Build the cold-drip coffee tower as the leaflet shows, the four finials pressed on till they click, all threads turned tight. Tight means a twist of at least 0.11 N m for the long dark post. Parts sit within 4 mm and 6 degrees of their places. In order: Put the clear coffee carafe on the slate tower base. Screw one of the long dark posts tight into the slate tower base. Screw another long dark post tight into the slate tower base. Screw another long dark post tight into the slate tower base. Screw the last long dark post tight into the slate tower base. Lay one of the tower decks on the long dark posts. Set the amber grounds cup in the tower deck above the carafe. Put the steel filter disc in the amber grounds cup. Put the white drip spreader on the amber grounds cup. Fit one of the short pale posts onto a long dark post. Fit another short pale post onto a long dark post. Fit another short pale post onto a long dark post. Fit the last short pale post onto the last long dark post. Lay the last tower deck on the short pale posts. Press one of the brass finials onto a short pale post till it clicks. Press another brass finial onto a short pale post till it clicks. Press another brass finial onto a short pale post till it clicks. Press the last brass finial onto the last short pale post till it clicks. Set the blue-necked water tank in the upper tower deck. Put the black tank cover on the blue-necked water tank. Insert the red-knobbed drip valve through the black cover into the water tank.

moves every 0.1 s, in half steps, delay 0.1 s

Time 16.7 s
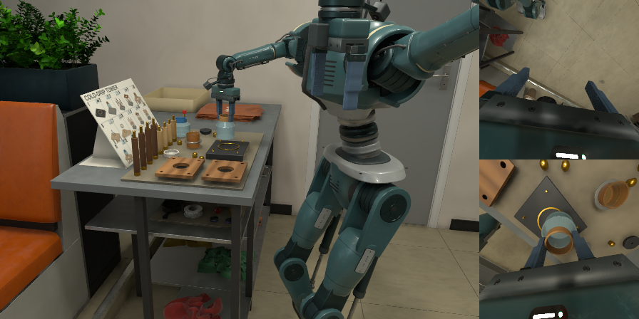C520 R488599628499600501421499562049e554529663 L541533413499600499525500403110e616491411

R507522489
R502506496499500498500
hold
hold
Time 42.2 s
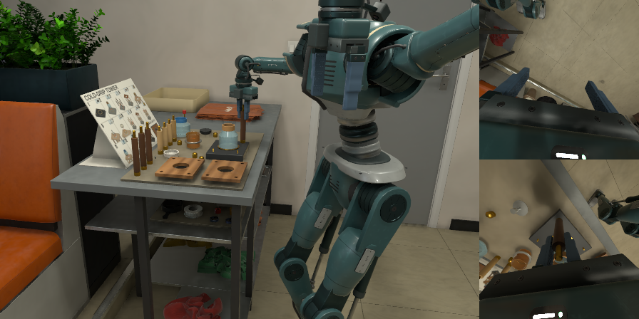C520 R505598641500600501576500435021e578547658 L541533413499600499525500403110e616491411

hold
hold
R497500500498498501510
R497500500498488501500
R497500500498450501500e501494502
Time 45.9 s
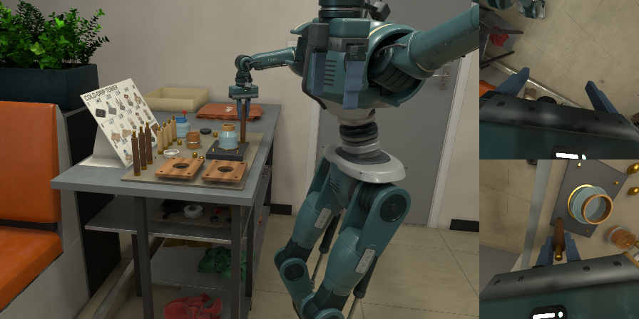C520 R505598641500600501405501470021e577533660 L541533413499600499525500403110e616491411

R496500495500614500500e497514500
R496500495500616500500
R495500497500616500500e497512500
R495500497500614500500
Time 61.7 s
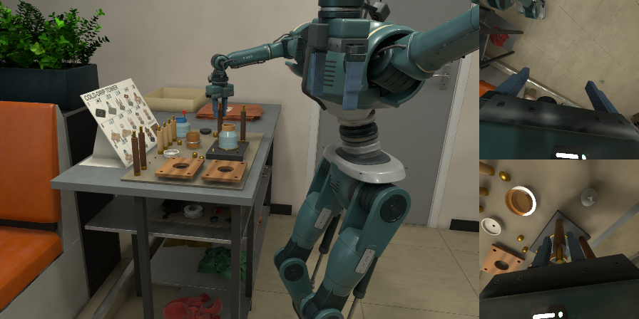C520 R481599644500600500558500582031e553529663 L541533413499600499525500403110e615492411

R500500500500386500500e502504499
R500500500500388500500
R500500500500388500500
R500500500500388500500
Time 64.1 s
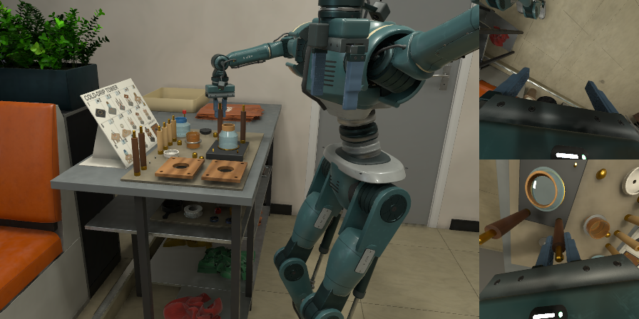C520 R481599644500600500403500476021e553528663 L541533413499600499525500403110e615492411

R500500500500614500500
R499500498500614500500
R499500498500614500500e502506499
R499500498500614500500
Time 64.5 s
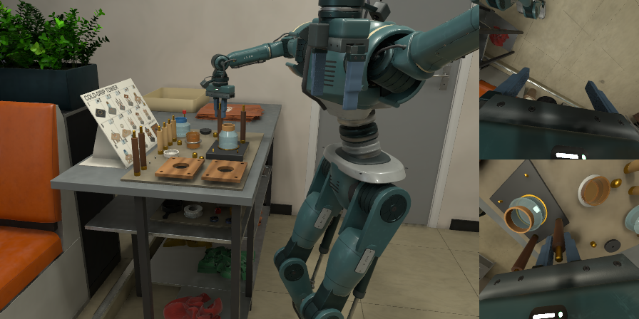C520 R481599644501600500426500567021e553529663 L541533413499600499525500403110e615492411

R497500500500614500500
R497500500500614500500
R497500500500614500500e499506498
R497500500500612500500
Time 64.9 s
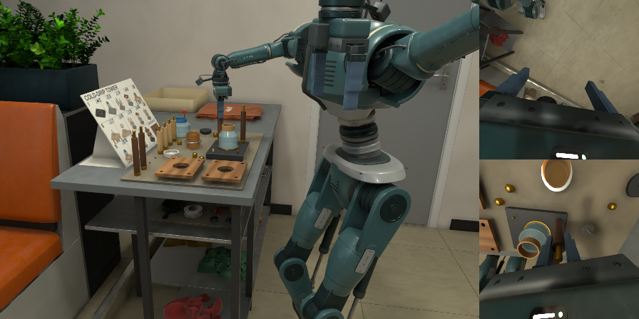C520 R481599644501600500493500600021e553529663 L541533413499600499525500403110e616492411

R496500501500614500500
R497500502500614500500
R497500502500614500500
R497500502500614500500e499506498
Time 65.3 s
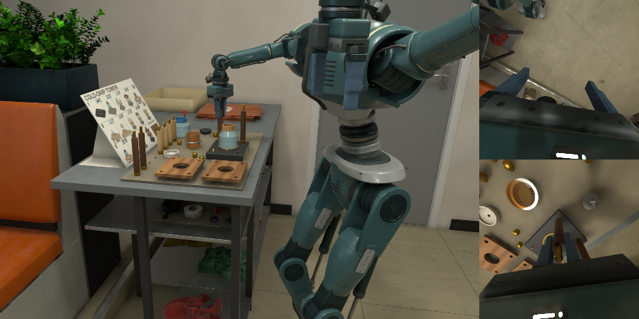C520 R481599644501600500572500570021e553529663 L541533413499600499525500403110e616492411

R497498502500616500500
R498498504500614500500
R498498504500612500500
R498498504500614500500e499506498
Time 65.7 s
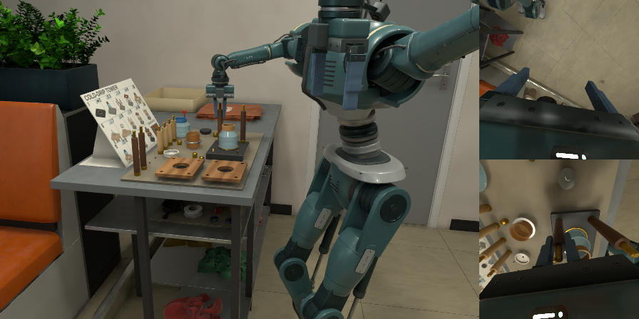C520 R481599644500600500599500490021e553529663 L541533413499600499525500403110e616492411

R500498503500606500500
R500498503500566500500
hold
R500498503500504500500
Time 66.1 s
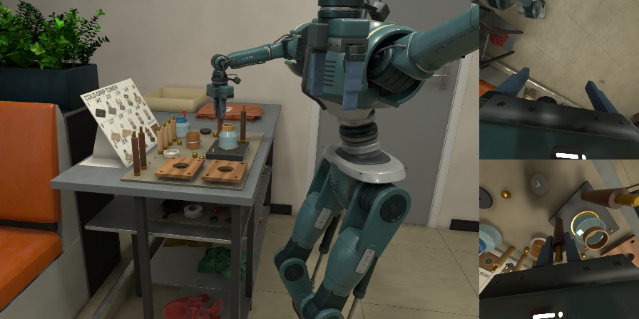C520 R481599644500600500575500434021e553530663 L541533413499600499525500403110e615492411

hold
hold
R500500500500500500500
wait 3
R501500502500496500510
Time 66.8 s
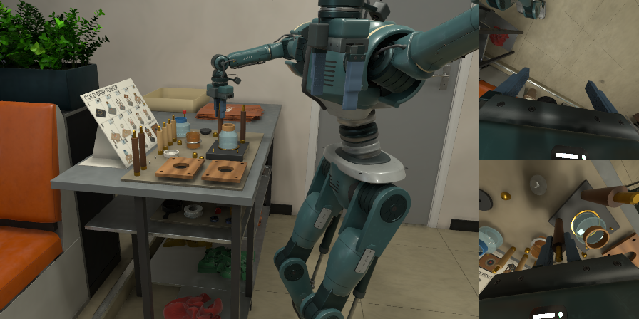C520 R481599644500600500574500433021e553530663 L541533413499600499525500403110e615492411

R500498503500486500500
R500498503500448500500
R500500500500408500500
R500500500500390500500
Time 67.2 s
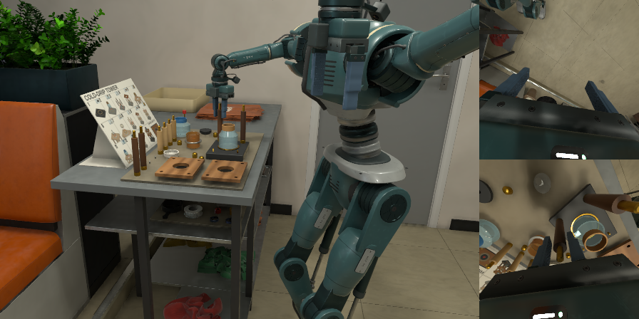C520 R481598644500600500585500448031e553530663 L541533413499600499525500403110e615492411

R500500500501388502500e502504499
R500500500501388502500
R500500500500386500500
R500500500500386500500e499504498
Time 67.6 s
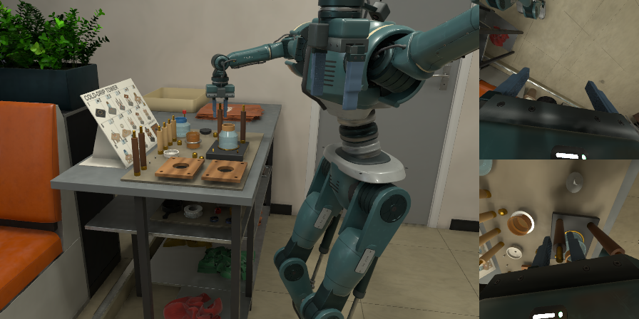C520 R481598644500600500596500530031e553529663 L541533413499600499525500403110e615492411

R500500500500386500500
R500500500500388500500
R502500499500388500500
R500500500501388502500
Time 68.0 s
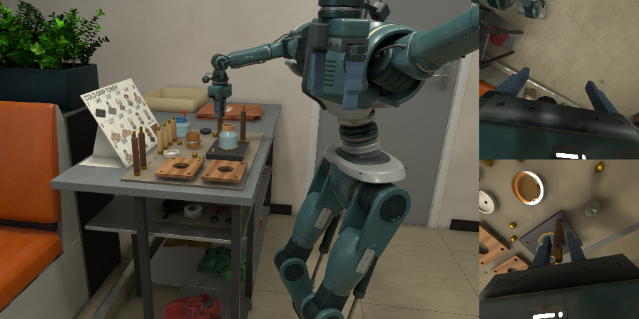C520 R481599644500600500539500592031e553529663 L541533413499600499525500403110e616492411

R500500500501386502500e504506499
R500500500500386500500
R500500500500386500500
R500500500500388500500
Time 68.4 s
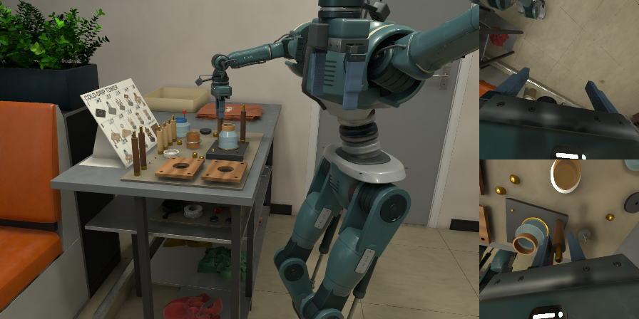C520 R481598644500600500455500589031e553529663 L541533413499600499525500403110e616492411

R500500500500388500500
R500500500500386500500e499504498
R500500500500388500500
R500500500500388500500
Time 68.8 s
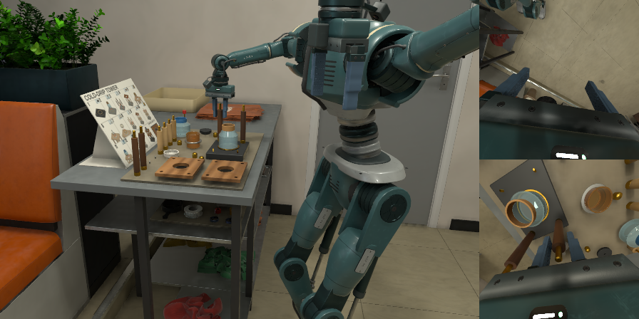C520 R481599644500600500401500513031e553529663 L541533413499600499525500403110e615492411

R500500500500386500500
R500500500500386500500e499502498
R500500500500388500500
R500500500500388500500
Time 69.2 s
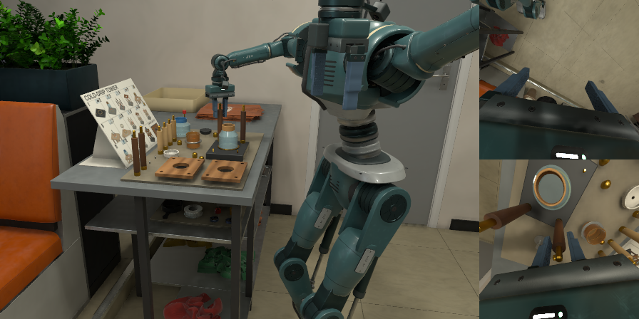C520 R481599644500600500426500432031e553528663 L541533413499600499525500403110e615492411

R500500500500394500479e499502498
R500500500500434500500
R500500500500484500472
R501500502500542500500
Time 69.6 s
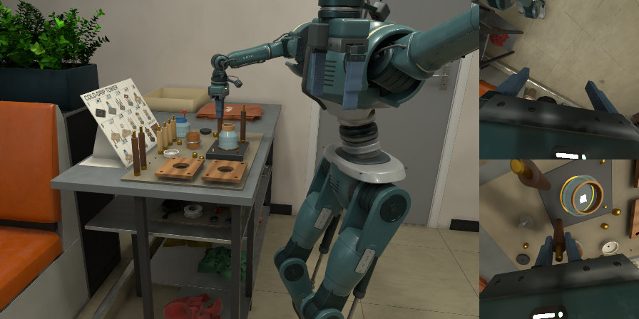C520 R481598644500600500478500402022e553529663 L541533413499600499525500403110e616492411

R501500502500590500500
R500500500500612500500e499504498
R500500500499616498500
R500500500499614498500
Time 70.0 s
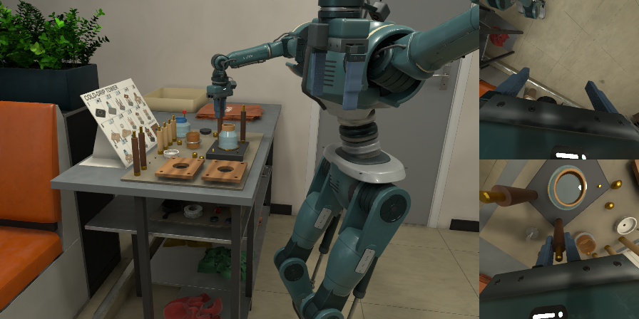C520 R481599644500600500430500429021e553529663 L541533413499600499525500403110e616492411

R500500500500612500500
R500500500500614500500e502504499
R500500500499614498500
R499500498499612498500
